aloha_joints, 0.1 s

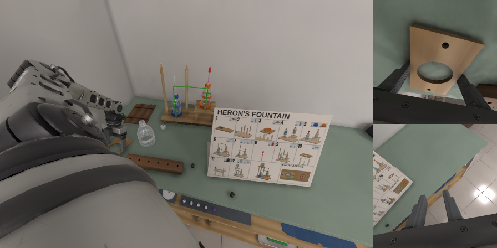R joints 70 77 -44 127 77 -90 45, 430 -319 381, 57 0 -82, 0 -100 0, 31. L joints 22 88 -77 66 113 -64 -9, 134 611 17, -37 -17 -91, 40 -92 0, 91. Torso joints 472. Base. Head 45 43. Camera 98 58 570, 51 51 -69, 71 -71 0
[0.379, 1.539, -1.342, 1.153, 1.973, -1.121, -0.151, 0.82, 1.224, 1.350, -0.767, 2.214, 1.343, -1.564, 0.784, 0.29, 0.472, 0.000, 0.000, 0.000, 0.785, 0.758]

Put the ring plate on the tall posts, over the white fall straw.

[0.387, 1.588, -1.331, 1.209, 1.956, -1.135, -0.152, 0.73, 1.222, 1.354, -0.767, 2.215, 1.344, -1.560, 0.783, 0.29, 0.472, 0.000, 0.000, 0.000, 0.783, 0.758]
